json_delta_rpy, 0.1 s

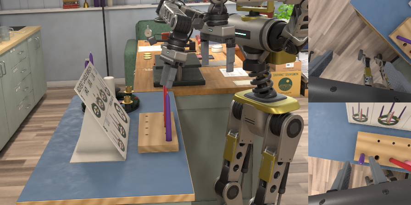R 501 75 1102, 30 -4 -95, -13 -99 0, 38. L 457 306 1204, 0 0 -100, 0 -100 0, 110. Base. Camera 1261 1358 1507, -46 -83 -30, -87 49 -4

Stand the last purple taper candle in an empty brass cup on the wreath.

{"right": {"position": {"x": -0.1, "y": 0.1, "z": -5.2}}}
